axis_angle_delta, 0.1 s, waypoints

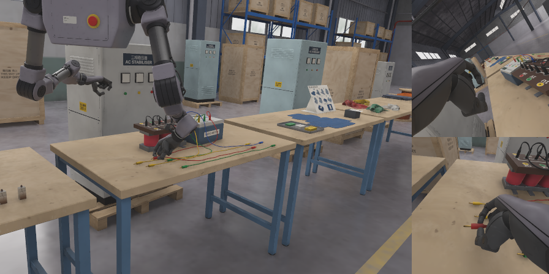R 146 -227 56, -36 32 -87, 79 60 -11, 0, tips 14 35 108, 22 55 109, 5 45 63, -12 42 56, -28 39 51. L 512 172 285, 43 -43 -80, -61 51 -60, 10, tips 15 -29 108, 22 -64 109, 5 -44 75, -11 -40 66, -27 -37 59. Base. Camera -1229 -610 552, 96 12 -26, 14 -99 7

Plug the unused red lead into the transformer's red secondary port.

right position: 3.1 0.0 6.7; rotation: -0.26 -0.89 0.38 8.7; gripper: 0.0; thumb: 0.2 0.8 -0.4; index: -0.1 -0.7 -0.4; middle: 0.0 0.0 0.0; ring: 0.0 0.1 -0.1; little: 0.0 0.1 -0.1
left position: 0.0 0.0 0.0; rotation: -0.05 -0.67 -0.74 0.3; gripper: 1.0; thumb: 0.0 0.1 0.0; index: 0.0 0.0 0.0; middle: 0.0 0.0 0.1; ring: 0.0 0.0 0.0; little: -0.1 0.0 0.0
base: 0.0 0.0 0.0
